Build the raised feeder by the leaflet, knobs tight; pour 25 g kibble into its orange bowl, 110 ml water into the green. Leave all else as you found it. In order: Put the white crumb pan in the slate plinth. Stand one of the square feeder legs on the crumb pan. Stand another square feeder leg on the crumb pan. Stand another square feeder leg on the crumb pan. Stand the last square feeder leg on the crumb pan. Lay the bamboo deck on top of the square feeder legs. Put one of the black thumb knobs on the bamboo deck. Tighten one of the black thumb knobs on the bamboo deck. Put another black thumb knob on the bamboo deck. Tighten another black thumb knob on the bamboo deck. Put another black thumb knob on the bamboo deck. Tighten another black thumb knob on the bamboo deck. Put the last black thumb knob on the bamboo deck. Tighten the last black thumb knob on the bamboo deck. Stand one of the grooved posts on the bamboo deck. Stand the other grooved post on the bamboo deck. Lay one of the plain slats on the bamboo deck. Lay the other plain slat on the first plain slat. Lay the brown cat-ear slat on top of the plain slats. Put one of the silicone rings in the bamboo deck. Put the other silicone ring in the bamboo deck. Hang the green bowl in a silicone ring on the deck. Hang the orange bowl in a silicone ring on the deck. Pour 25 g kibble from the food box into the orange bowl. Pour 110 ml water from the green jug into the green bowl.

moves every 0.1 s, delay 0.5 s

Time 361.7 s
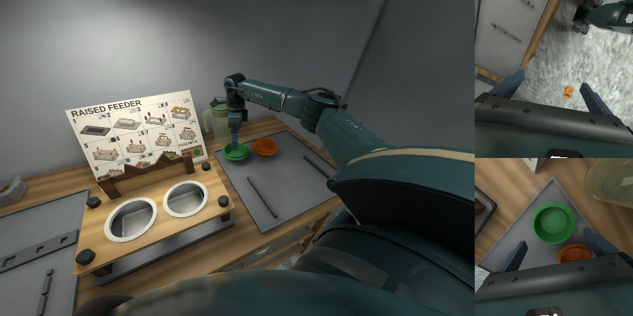C542 R501608399500600500507500600110e553552344 L389570211500600500572500431110e400546144 E464542

R500512500
hold
hold
R500500500500500500460
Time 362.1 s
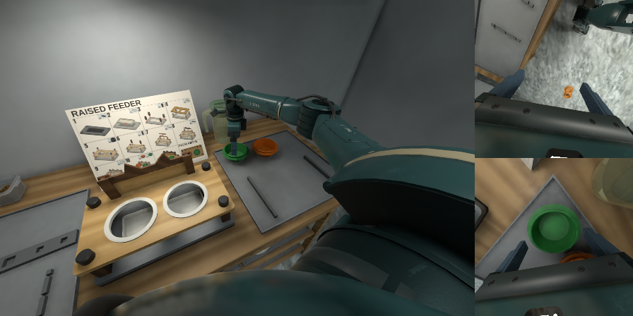C542 R500620398500600500508500600110e551557344 L389570211500600500572500431110e400546144 E464542

R500500500500500500460
R500500500500500500460
R500500500500500500490
R500500500500500500490
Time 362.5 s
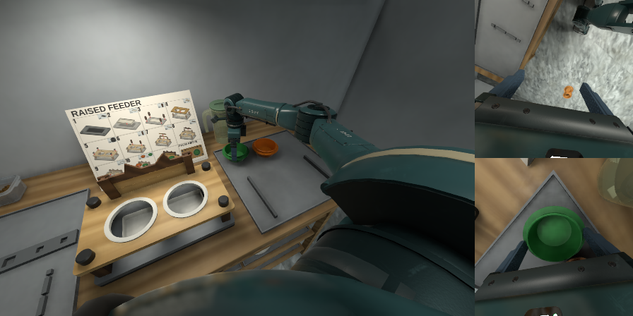C542 R500624398500600500507500600110e550558343 L389570211500600500572500431110e400546144 E464542

R500500500500500500490
hold
hold
hold
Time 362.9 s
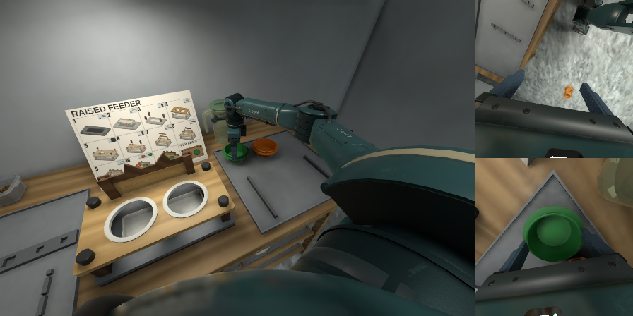C542 R500624398500600500507500600100e550558343 L389570211500600500572500431110e400546144 E464542

hold
R500484500
R500467500
R500453501
R499448500
R499445500
R498446496
R492455483
R485467469
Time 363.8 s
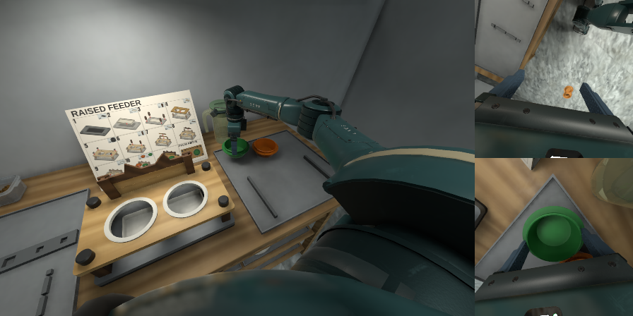C542 R500612399500600500507500600100e552553344 L389570211500600500572500431110e400546144 E464542

R480477459
R478483454
R477485452e502495500
R476485451e497494500
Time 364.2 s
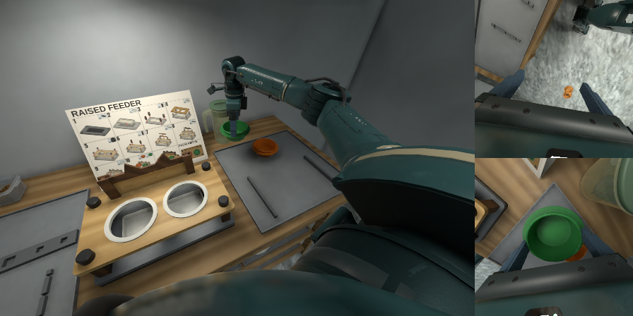C542 R499590395500600500507500600100e554545345 L389570211500600500572500431110e400546144 E464542

R476485451e491494501
R476486451e489493501
R476485452e486486501
R476485452e485482500
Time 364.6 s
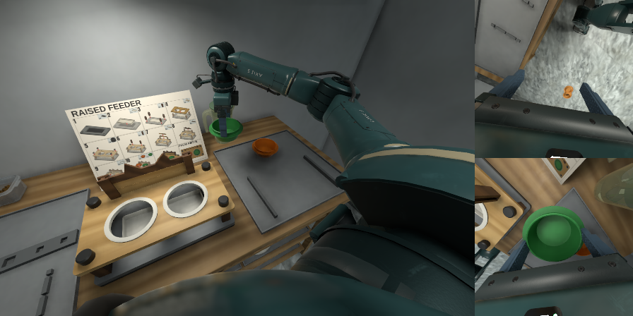C542 R490582377500600501507499600100e556543344 L389570211500600500572500431110e400546144 E464542

R476485452e482478499
R477485451e479483499
R476484452e474485498
R478490455
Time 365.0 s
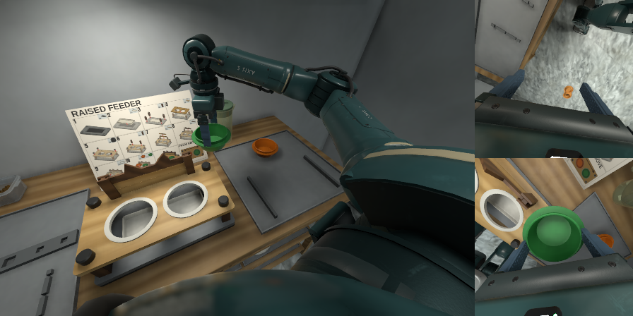C542 R480576356500600501507499600100e552539345 L389570211500600500572500431110e400546143 E464542

R483508465
R490528478
R496546491
R499550498
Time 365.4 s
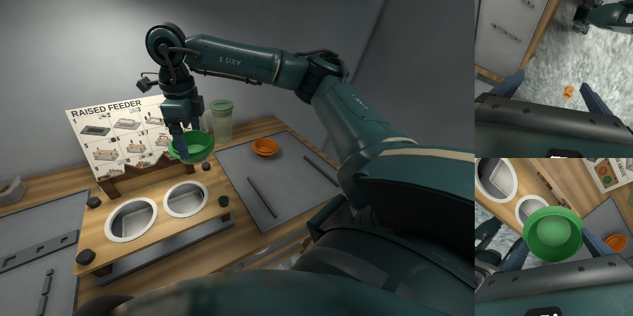C542 R470569336500600501507499600100e543531344 L389570211500600500572500431110e400546144 E464542

R500544500
R501532500
R501517500
hold
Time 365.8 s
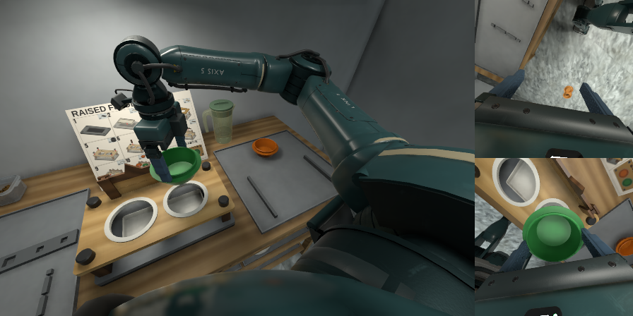C542 R465579325501600500507500600100e537535344 L389570211500600500572500431110e400546144 E464542

hold
hold
R500501500
R499503500
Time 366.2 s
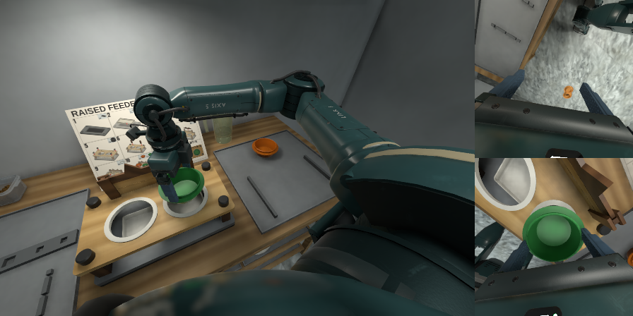C542 R465593325500600500507500600100e538542345 L389570211500600500572500431110e400546144 E464542

R499505500
R499505500
R500505500
R500505500
R500506500
R500506500
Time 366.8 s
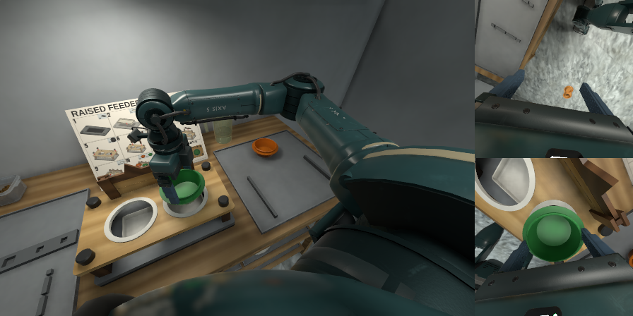C542 R465594325500600500507500600100e537543345 L389570211500600500572500431110e400546144 E464542

R500506500
R500505500
R499505499
R499505499
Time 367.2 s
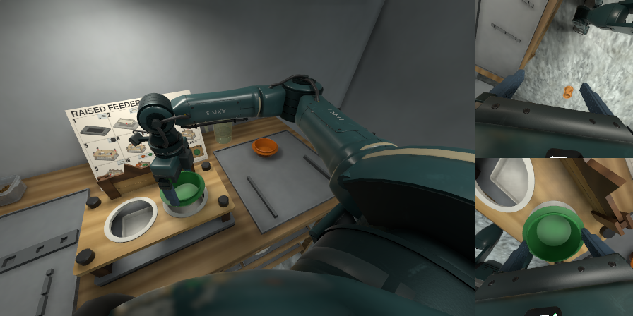C542 R465596325500600500507500600100e537544345 L389570211500600500572500431110e400546144 E464542

R500505500
R500505500
R500505500
R499506500500500499500
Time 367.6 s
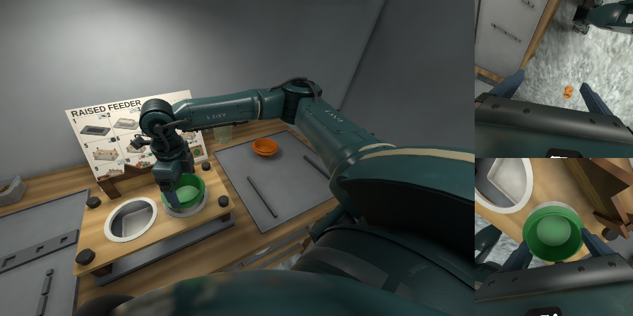C542 R465599325500600500507500600100e537545345 L389570211500600500572500431110e400546144 E464542

R500506500
R500505500
R500505500
R500505500
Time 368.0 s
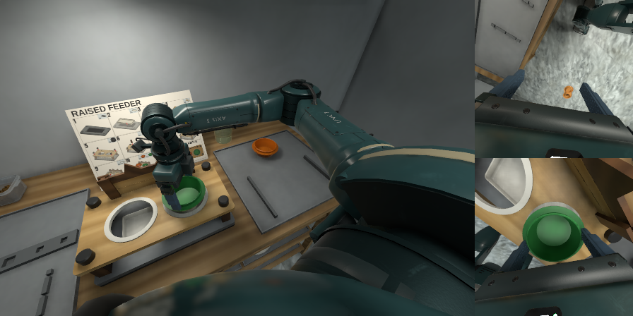C542 R464601325500600500507500600100e537546345 L389570211500600500572500431110e400546144 E464542

R500505500
R500505500
R500506500
R500506500
